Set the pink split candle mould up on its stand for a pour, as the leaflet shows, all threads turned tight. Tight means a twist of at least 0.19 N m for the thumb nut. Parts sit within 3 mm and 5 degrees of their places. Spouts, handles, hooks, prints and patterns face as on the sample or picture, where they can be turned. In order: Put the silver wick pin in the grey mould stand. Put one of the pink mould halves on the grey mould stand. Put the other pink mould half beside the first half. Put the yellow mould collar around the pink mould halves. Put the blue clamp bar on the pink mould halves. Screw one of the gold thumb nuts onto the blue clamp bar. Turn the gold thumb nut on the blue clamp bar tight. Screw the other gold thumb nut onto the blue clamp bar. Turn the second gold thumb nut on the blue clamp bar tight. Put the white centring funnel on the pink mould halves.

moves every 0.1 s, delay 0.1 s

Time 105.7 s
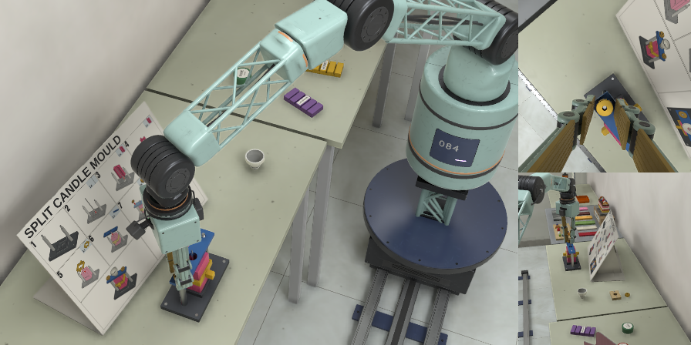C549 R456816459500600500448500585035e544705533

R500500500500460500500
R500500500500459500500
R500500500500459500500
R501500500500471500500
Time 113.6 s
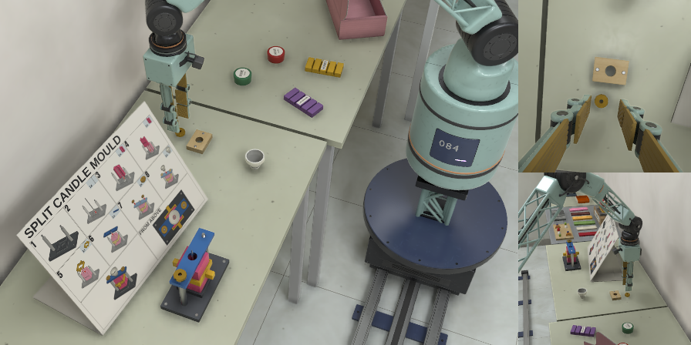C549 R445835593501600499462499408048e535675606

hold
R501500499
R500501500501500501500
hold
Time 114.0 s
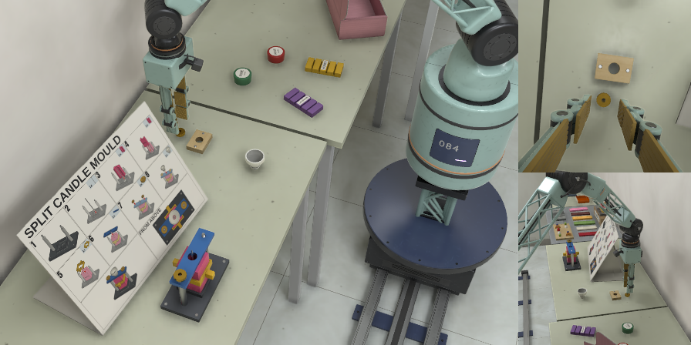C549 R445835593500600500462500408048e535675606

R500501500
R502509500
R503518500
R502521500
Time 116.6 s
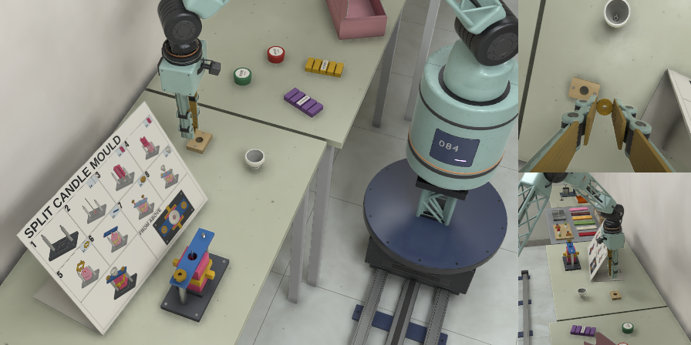C549 R459820567499600502479501402027e551664591

R521493453499491499500
R520493452499491499500
R517493452498490499500
R515493452498490499500
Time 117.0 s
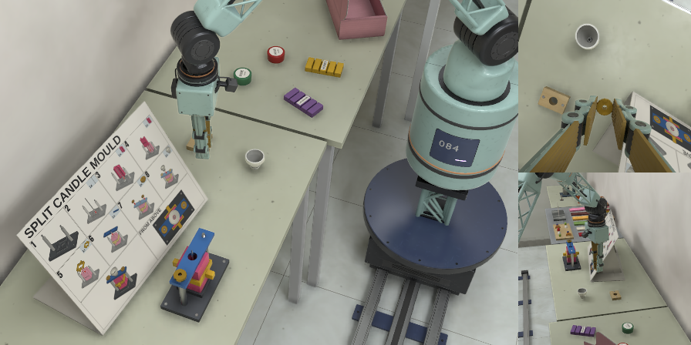C549 R468817546499600502492502400027e556663581

R512493453499490499500
R509493454499489499500
R505492454499489499500
R502492455498489499500
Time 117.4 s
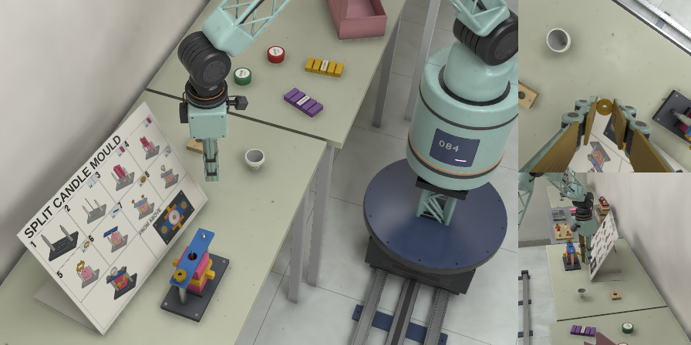C549 R472814526500600502509502400027e559665571

R499493455498489500500
R496493457498489500500
R494492457499489500500
R493492458499489500500
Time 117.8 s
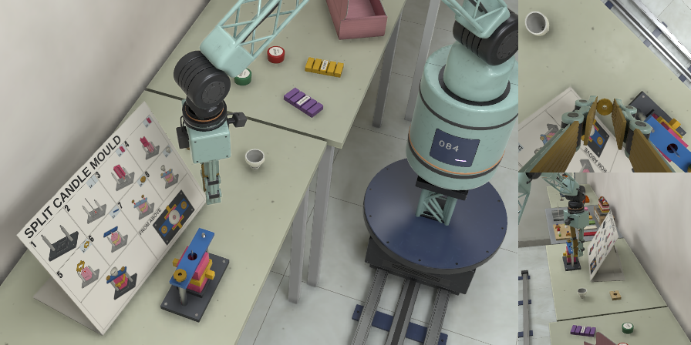C549 R471810507500600501525501403027e558670561

R493493457499489500500
R493495460498490501500
R495504470498493501500
R497510483498496501500
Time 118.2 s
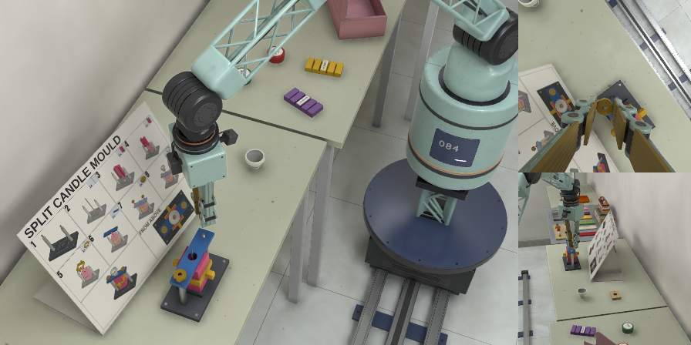C549 R468808489500600501540501408027e555678551

R498509492
R499503498499499500500
hold
hold
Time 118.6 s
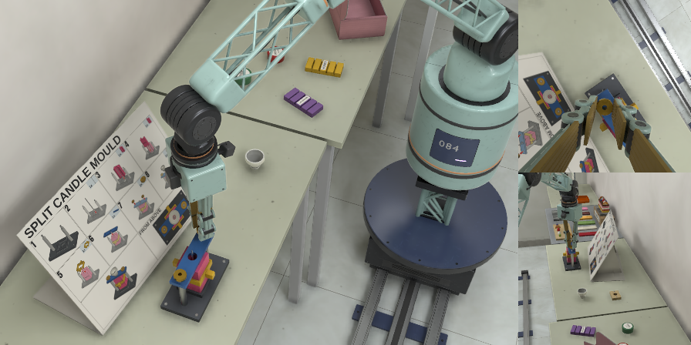C549 R468811486500600500543500410027e554679550

R500502501
R500504500
R500505500
R501505500
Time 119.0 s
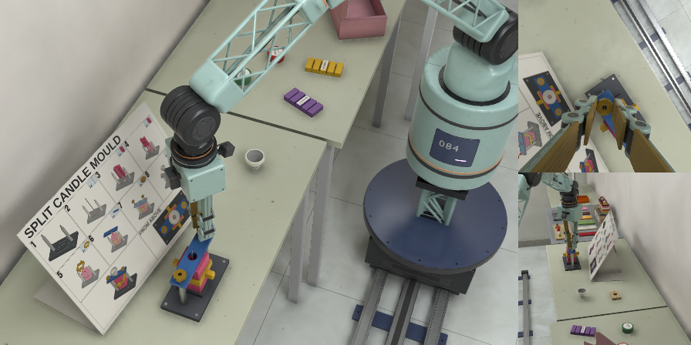C549 R468812486500600500543500410027e554680550

R501505500
R500505500
hold
hold
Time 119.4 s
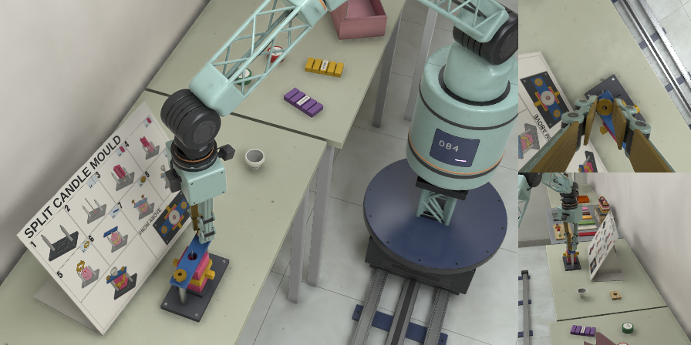C549 R468814486500600500543500410027e554680550

R500502500500517500500
R500502500500534500500
R500502500500540500500
R500502500500540500500
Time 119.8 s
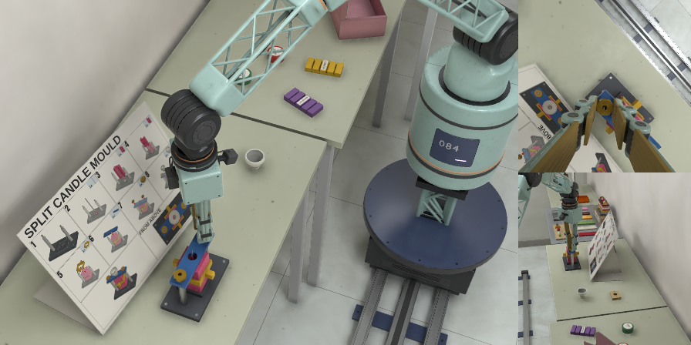C549 R468814486500600500512500401027e554680550

R500502500500540500500
R500502500500540500500
R500502500500540501500
R500502500500540500500
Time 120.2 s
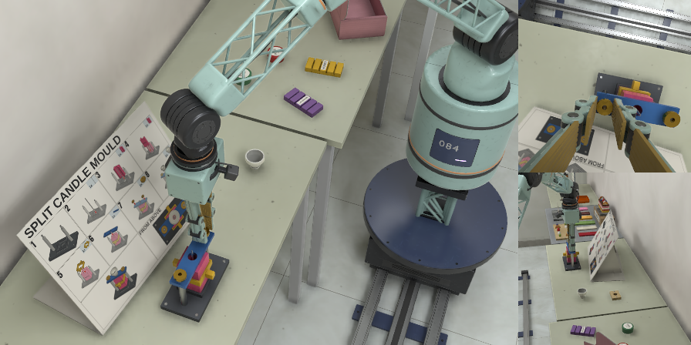C549 R468814486500600500454500411027e554680550

R500501499500541500500
R500501499500541500500
R500501499500540500500
R500501500500540500500
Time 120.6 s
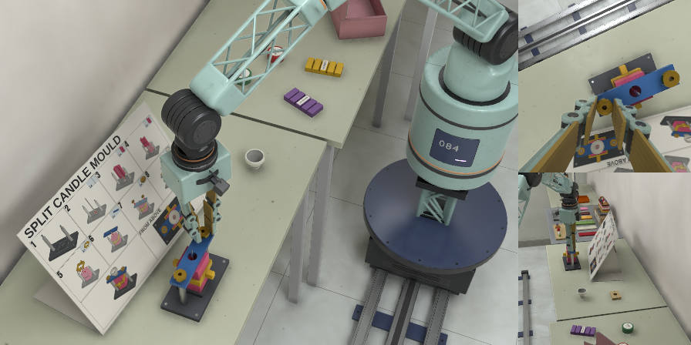C549 R468814486500600500411500454027e554680550

R500501500500540500500
R500501499500540500500
R500501499500540500500
R500501499500539500500
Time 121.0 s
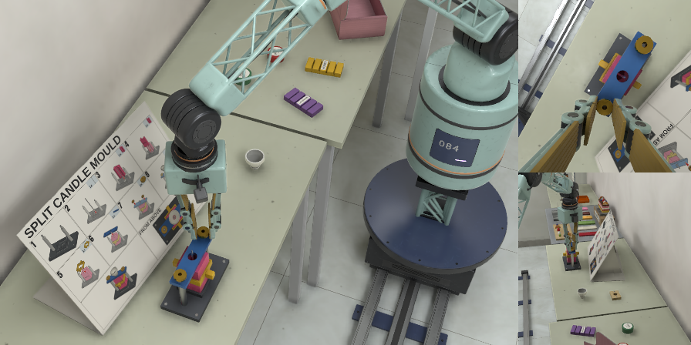C549 R468814486500600500401500513027e554680550

R500501499500539500500
R500501499500540500500
R500501499500540500500
R499501499500540500500
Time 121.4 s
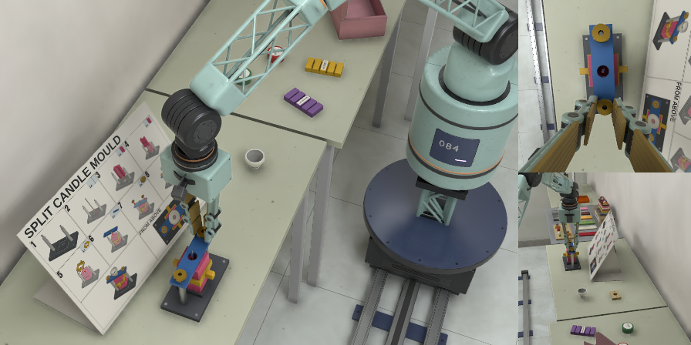C549 R468814486500600500431500572027e554680550

R499501499500540500500
R499501500500539500500
R500501499500539500500
R500501499500540500500
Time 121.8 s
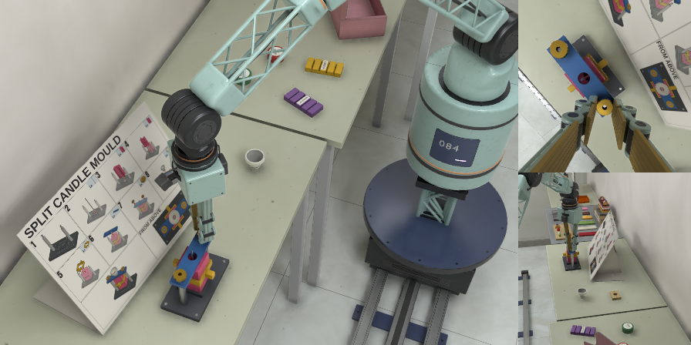C549 R468814486500600500484500599027e554680550

R499501500500540500500
R499501500500539500500
R499501500500539500500
R500501500500539500500
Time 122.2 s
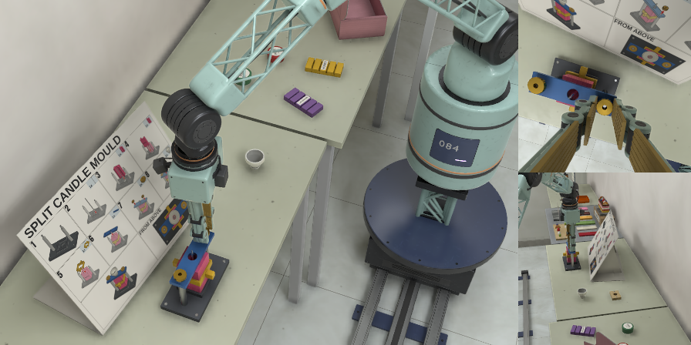C549 R468814486500600500543500590027e554680550

R500501500500540500500
R500501500501540500500
R499501500501539500500
R500501500500539500500
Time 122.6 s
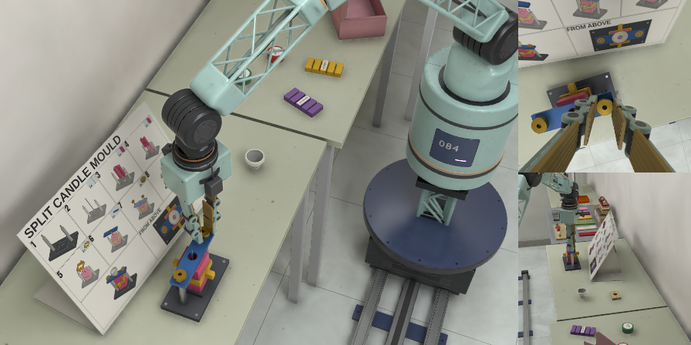C549 R468814486500600500583500556027e554680550

R500501500500540500500
R500501500500540500500
R500501500500539500500
R500501500500539500500
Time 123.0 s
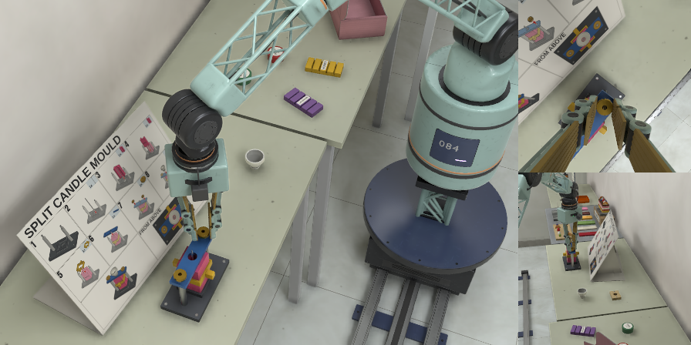C549 R468814486500600500600500491027e554680550

R500501500500540500500
R500501500500540500500
R500501500500537500510
R500501500500522500508
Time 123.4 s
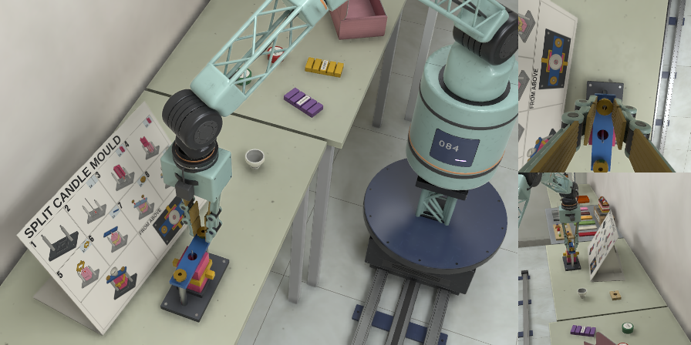C549 R468814486500600500578500437027e554680550

R500501500500507500500
R500500500
hold
hold
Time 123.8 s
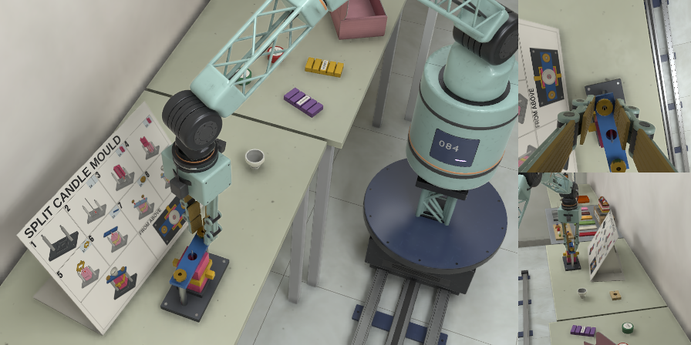C549 R468814486500600500573500432035e554680550

hold
R500500500500483500500
R500500500500467499500
R500500500500461499500
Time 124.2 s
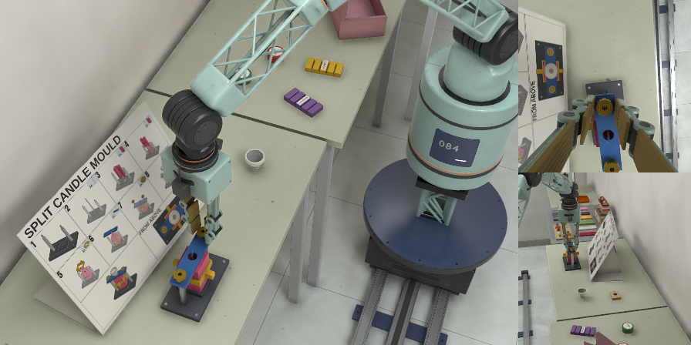C549 R468814486500600500588500452035e554680550

R500500500500460500500
R500500500500460500500
R500500500500460500500
R500500500500460500500
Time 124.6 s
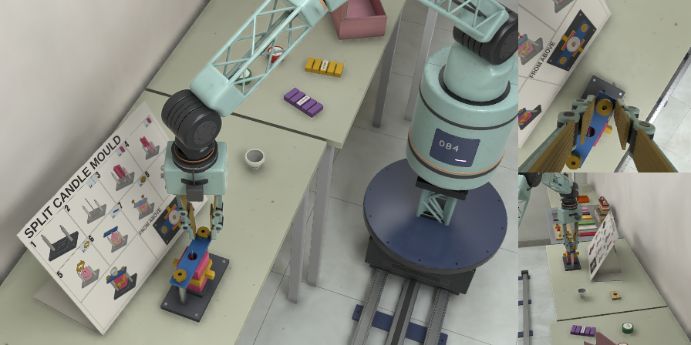C549 R468814486500600500598500519035e554680550

R500499500500460500500
R500500500500461500500
R500501500500461500500
R500500500500461500500
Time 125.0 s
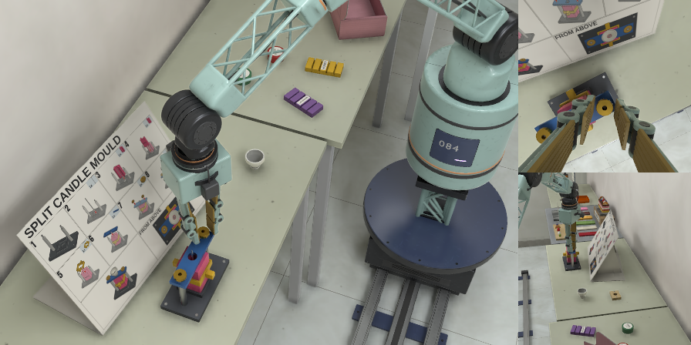C549 R468814486500600500575500566035e554680550

R500500500500460500500
R500500500500460500500
R500500500500461500500
R500500500500461500500
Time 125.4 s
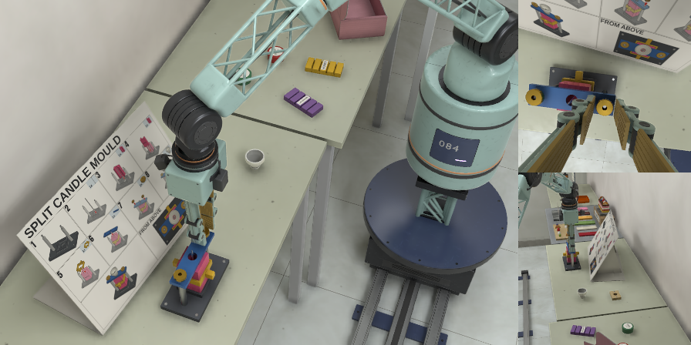C549 R468814486500600500517500599035e554680550

R500500500500460500500
R500500500500460500500
R500500500500461500500
R500500500500461500500
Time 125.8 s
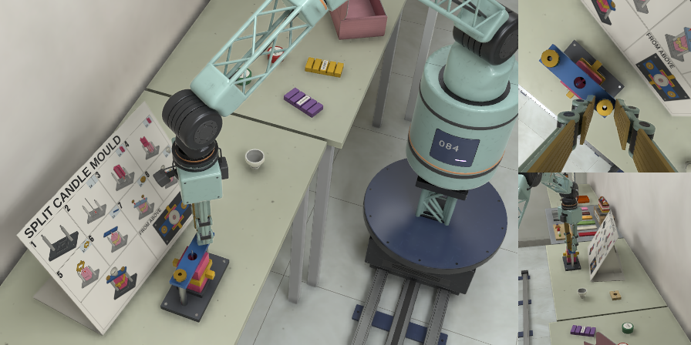C549 R468814486500600500465500594035e554680550

R500500500500460500500
R500500500500460500500
R500500500500461500500
R500500500500461500500
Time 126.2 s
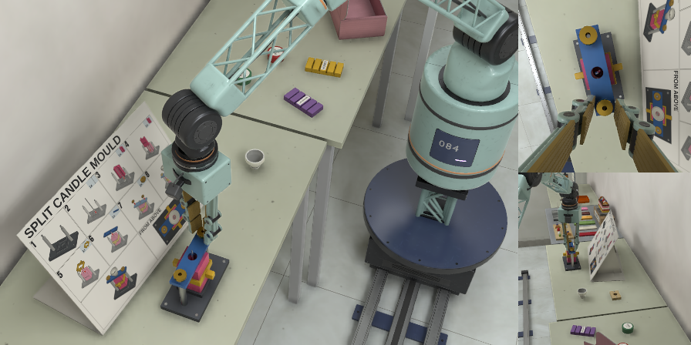C549 R468814486500600500418500557035e554680550

R500500500500460500500
R500500500500460500500
R500500500500461500500
R500500500500461500500
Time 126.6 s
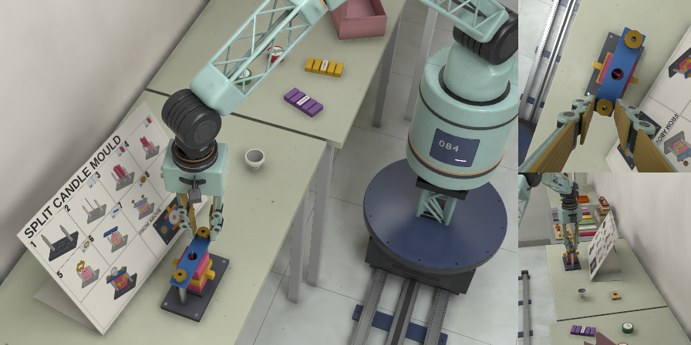C549 R468814486500600500400500500035e554680550

R500500500500460500500
R500500500500460500500
R500500500500461500500
R500500500500461500500
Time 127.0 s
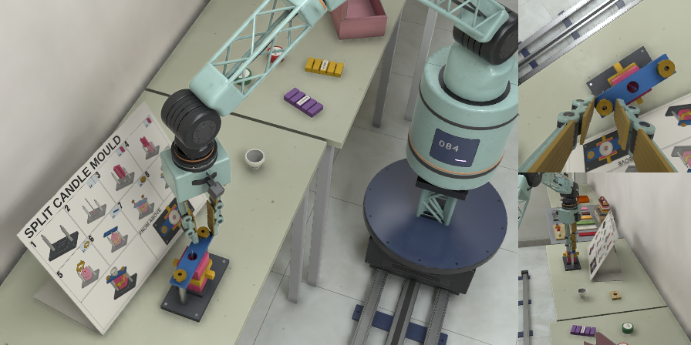C549 R468814486500600500418500443035e554680550

R500500500500460500500
R500500500500460500500
R500500500500460500500
R500500500500461500500
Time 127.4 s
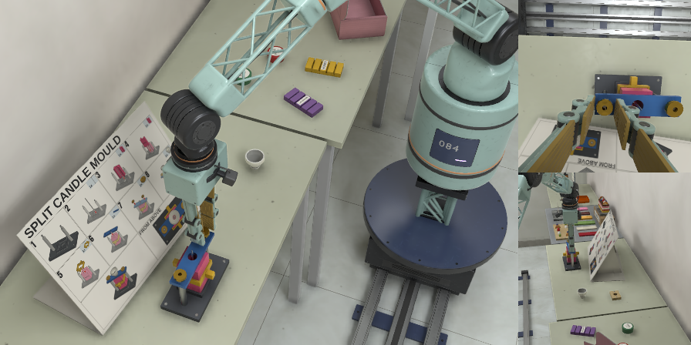C549 R468814486500600500466500406035e553680550

R500500500500461500500
R500500500500460500500
R500500500500460500500
R500500500499464500500
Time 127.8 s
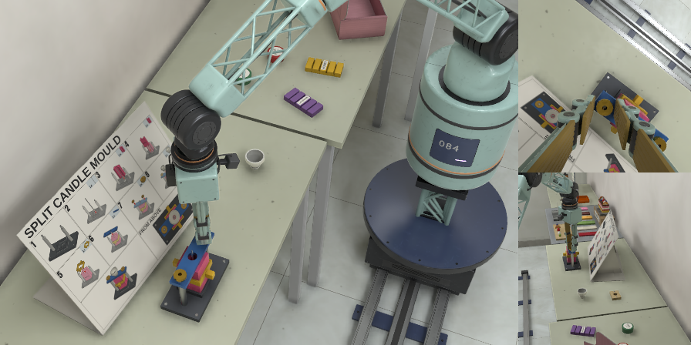C549 R468814486500600500526500403035e554680550

R500500500499478500500
R500500500500492500500
hold
hold
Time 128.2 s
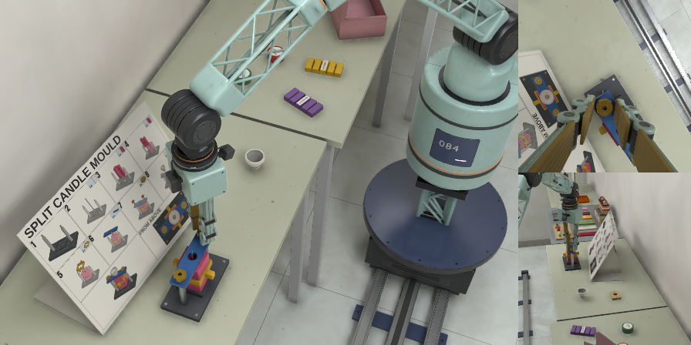C549 R468814486500600500545500411035e554680550

R500500500500501500479
hold
hold
hold
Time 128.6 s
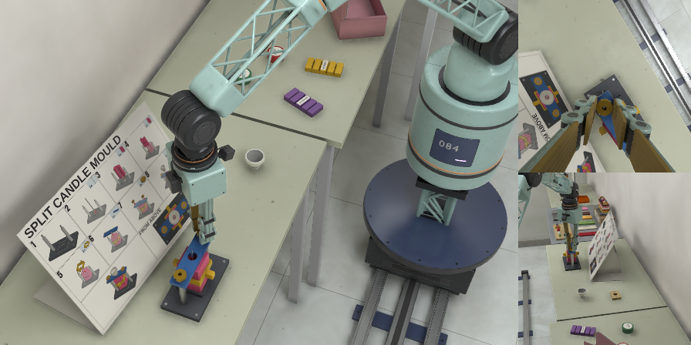C549 R468814486500600500544500410027e554680550

hold
hold
R500499500500503500500
R500499500500517500500
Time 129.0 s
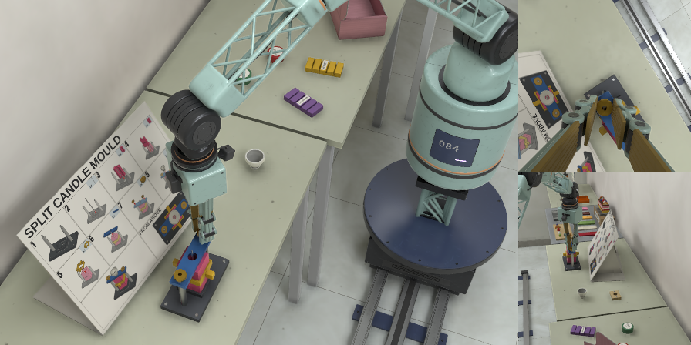C549 R468814486500600500540500408026e554680550

R500500500500532500500
R500500500500538500500
R500500500500539500500
R500500500500540500500
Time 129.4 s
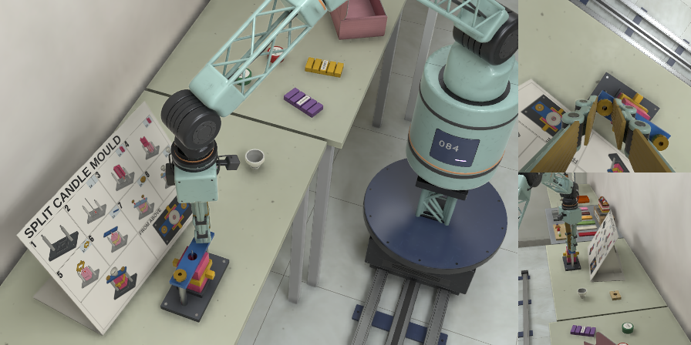C549 R468814486500600500483500401026e554680550

R500500500500540500500
R500500500500540500500
R500500500500540500500
R500500500500539500500
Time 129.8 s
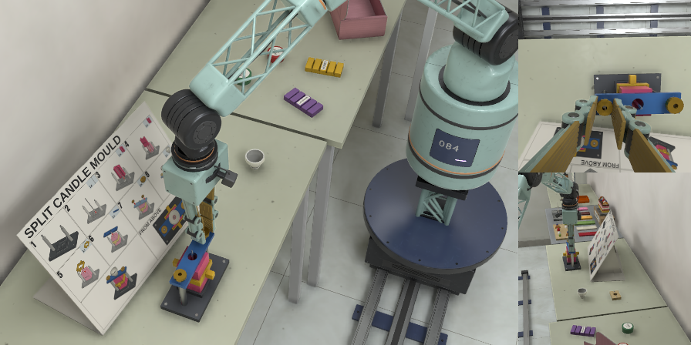C549 R468814486500600500430500429026e554680550

R500500500500539500500
R500500500501540500500
R500500500501540500500
R500500500500540500500
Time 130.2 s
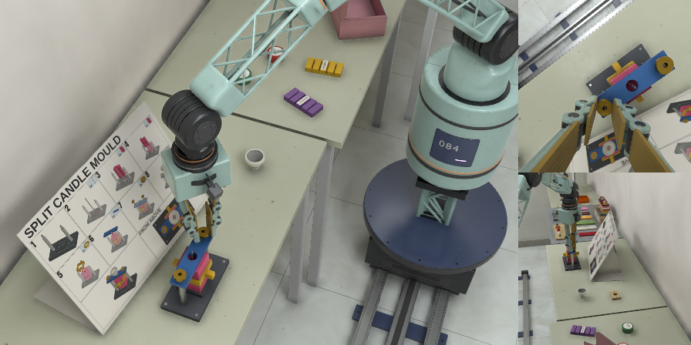C549 R468814486500600500403500475026e554680550

R500500500500539500500
R500500500500539500500
R500500500500540500500
R500500500500540500500
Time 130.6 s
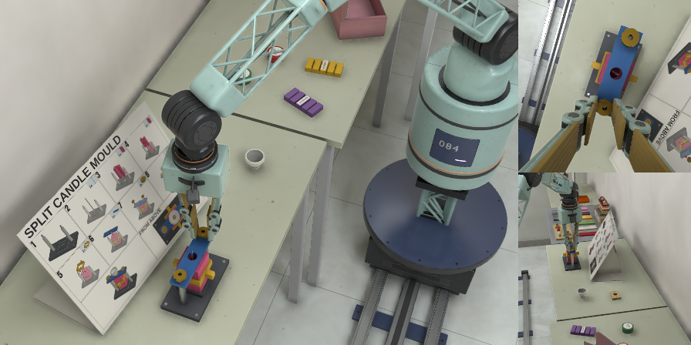C549 R468814486500600500409500541026e554680550

R500500500500540500500
R500500500500540500500
R500500500500539500500
R500500500500539500500
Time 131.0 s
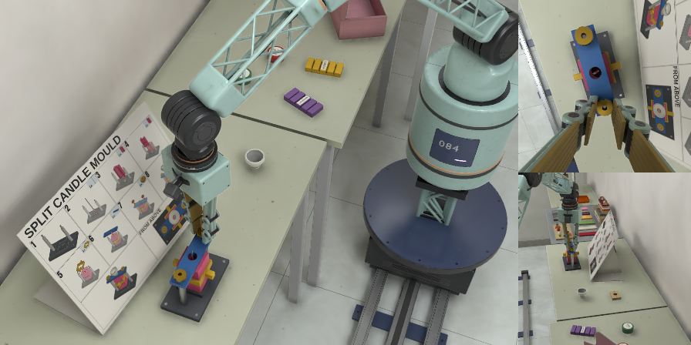C549 R468814486500600500448500586026e554680550

R500500500500540500500
R500500500500540500500
R500500500500540500500
R500500500500540500500
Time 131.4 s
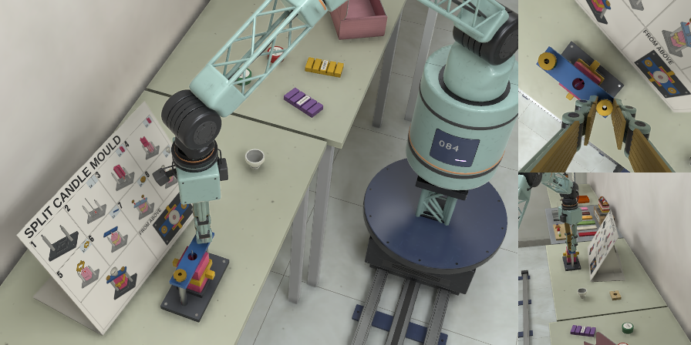C549 R468814486500600500499500600026e554680550

R500500500500540500500
R500500500500539500500
R500500500500539500500
R500500500500540500500
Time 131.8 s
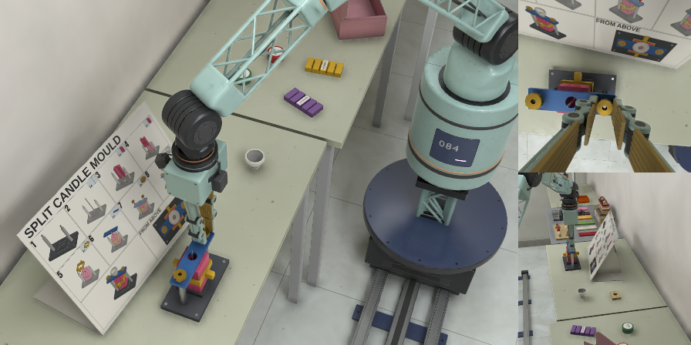C549 R468814486500600500563500578026e554680550

R500500500500540500500
R500500500500540500500
R500500500500539500500
R500500500500539500500
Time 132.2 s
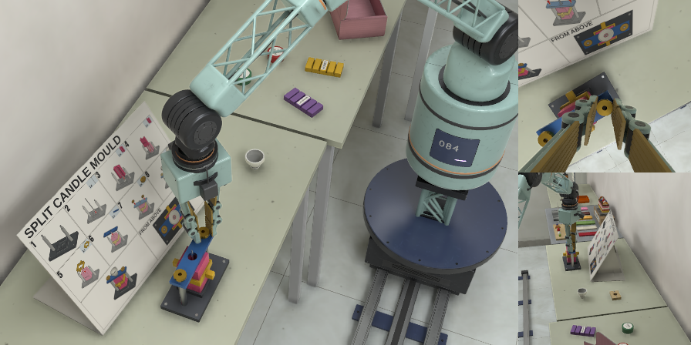C549 R468814486500600500594500535026e554680550

R500500500500540500500
R500500500500540500500
R500500500500540500500
R500500500500540500500
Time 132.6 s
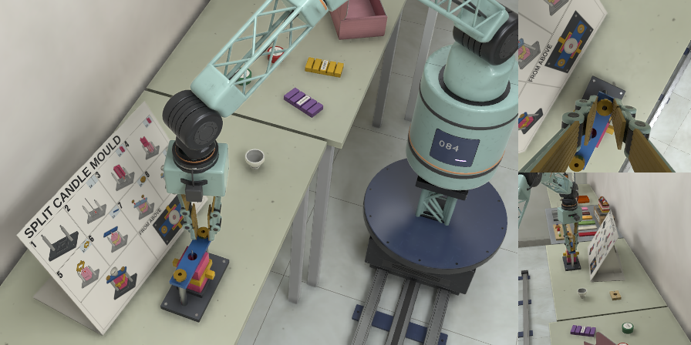C549 R468814486500600500595500468026e554680550

R500500500500540500500
R500500500500537500510
R500500500500522500509
R500500500500507500500
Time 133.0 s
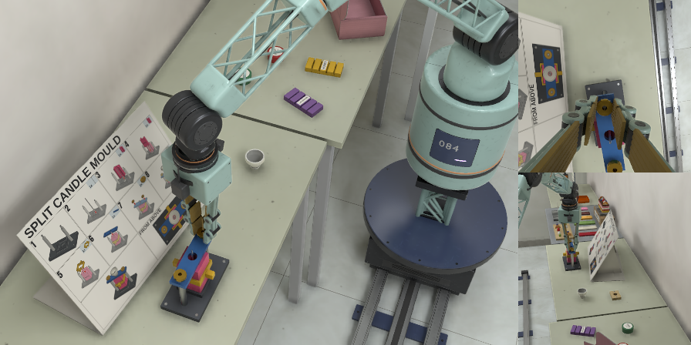C549 R468814486500600500573500432028e554680550

hold
hold
hold
R500500500500483500500
R500500500500466500500
